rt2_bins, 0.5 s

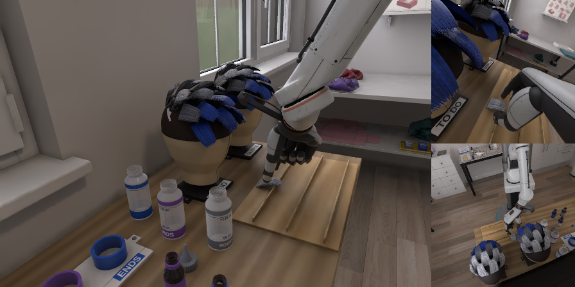R 614 -65 71, 29 8 -96, 28 -96 1, 26, tips 21 34 176, 22 100 178, 9 62 105, -14 57 94, -31 55 85. Base. Camera 220 517 449, 66 -64 -39, -71 -71 -4

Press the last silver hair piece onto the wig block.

0 133 121 116 128 126 126 207 128 128 128 128 128 128 128 128 128 128 128 128 128 128 128 128 128 128
